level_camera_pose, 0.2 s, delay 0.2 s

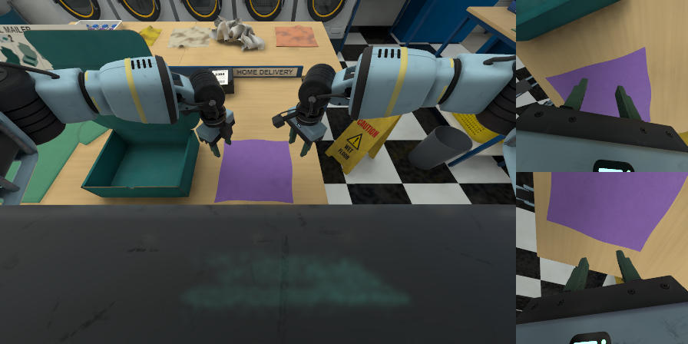R 130 443 351, 0 100 0, -51 0 86, 51. L -119 459 360, -1 100 0, 52 1 85, 51. Base. Head 0 60. Camera 561, 0 87 50, 100 0 0
R532611338500600500449500586051 L470615340499600500552501585051 B500500500 E500500

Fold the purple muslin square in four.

R529616345499600500476500597038 L471619345500600500526500597038
